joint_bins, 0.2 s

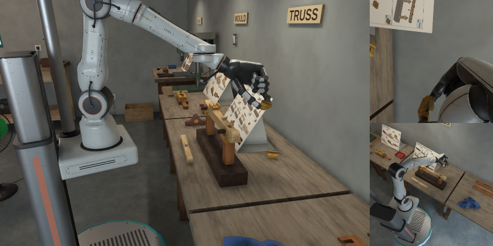R joints 20 3 119 -95 13 32, 632 -299 305, 17 -75 -64, 98 20 1, 23, tips 22 35 176, 21 95 178, 9 64 89, -14 60 80, -31 60 72. Torso joints 505. Base. Camera -18 -1047 592, 37 86 -36, 91 -41 -2

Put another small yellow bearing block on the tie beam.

103 116 140 124 182 128 15 128 128 128 128 128 128 128 128 128 128 128 128 128 128 128 128 128 128 128
